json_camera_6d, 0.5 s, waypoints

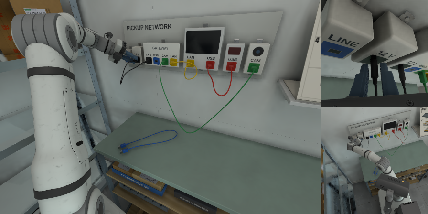R -142 -257 776, 78 23 58, 61 -47 -64, 18. Base. Camera 549, -4 -87 -49
{"arm": {"position": [-0.142, -0.257, 0.776], "rotation": [-0.123, -0.853, 0.507, 0.609, -0.468, -0.640], "gripper": 0.018}, "base": [0.000, 0.000, 0.000]}

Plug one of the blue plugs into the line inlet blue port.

{"arm": {"position": [-0.151, -0.259, 0.770], "rotation": [-0.119, -0.853, 0.508, 0.609, -0.467, -0.641], "gripper": 0.025}, "base": [0.000, 0.000, 0.000]}
